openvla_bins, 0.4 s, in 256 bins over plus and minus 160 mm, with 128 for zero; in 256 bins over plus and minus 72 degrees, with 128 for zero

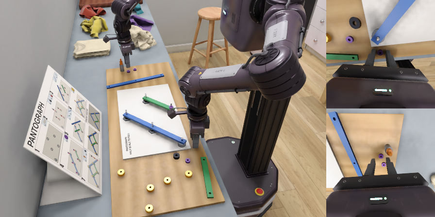R -185 -234 1395, 3 78 63, -28 -60 75, 31. L 119 122 1005, 3 77 63, 1 -63 77, 30. Base. Camera 1541, -3 -77 -63

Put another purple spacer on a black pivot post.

128 128 128 128 128 128 71 128 129 128 128 128 128 0 128 128 128
